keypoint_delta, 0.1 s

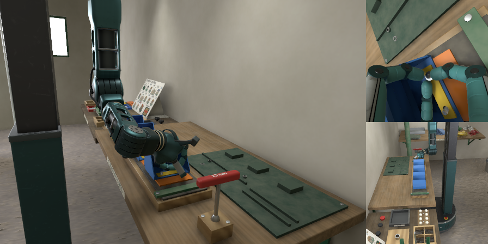R 4 339 692, 38 80 47, -50 60 -62, 13, tips 0 -14 136, 13 8 136, -13 8 136. Base. Camera 1242, 1 26 97, 100 -4 0

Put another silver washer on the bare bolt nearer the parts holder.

R500500500503497502498503497t500497501i501500500m499500500 B500500500
